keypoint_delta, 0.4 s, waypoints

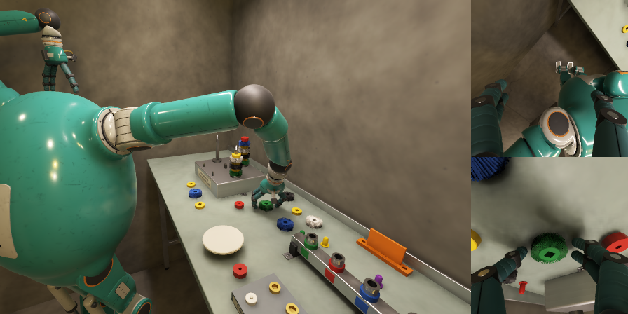R 140 470 796, -7 91 40, -100 -6 -3, 69, tips 0 -44 146, 12 42 147, -12 43 147. L -674 62 927, 0 100 0, 94 0 -35, 126, tips 0 75 145, 12 -74 147, -12 -74 147. Base. Camera 489, 1 33 94, 100 -3 0

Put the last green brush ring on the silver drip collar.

R501502500475499501522502500t500512500i500489499m500489500 L500500500 B500500500
